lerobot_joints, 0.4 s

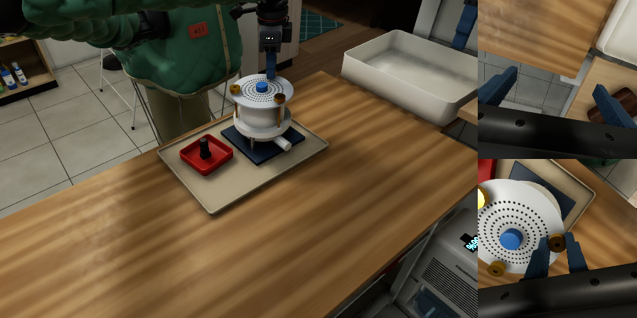R joints -53 137 73 130 -65 80 -138, 534 -100 169, 1 0 -100, -64 77 0, 23. L joints 119 21 -102 71 116 -98 49, 885 55 321, 0 0 -100, 0 100 0, 110. Torso joints 475. Camera 1071 -658 604, -56 46 -69, 67 74 -5
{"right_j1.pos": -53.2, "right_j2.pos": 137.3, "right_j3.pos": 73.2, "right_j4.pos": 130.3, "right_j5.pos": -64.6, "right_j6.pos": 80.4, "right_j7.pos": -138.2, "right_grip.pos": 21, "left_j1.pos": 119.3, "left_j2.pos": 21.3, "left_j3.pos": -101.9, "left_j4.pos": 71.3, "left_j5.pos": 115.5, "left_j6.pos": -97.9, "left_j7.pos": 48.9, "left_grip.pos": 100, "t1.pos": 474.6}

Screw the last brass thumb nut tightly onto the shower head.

{"right_j1.pos": -46.8, "right_j2.pos": 139.1, "right_j3.pos": 65.9, "right_j4.pos": 130.3, "right_j5.pos": -62.0, "right_j6.pos": 75.6, "right_j7.pos": -90.0, "right_grip.pos": 12, "left_j1.pos": 119.3, "left_j2.pos": 21.3, "left_j3.pos": -101.9, "left_j4.pos": 71.2, "left_j5.pos": 115.5, "left_j6.pos": -97.9, "left_j7.pos": 48.9, "left_grip.pos": 100, "t1.pos": 474.4}
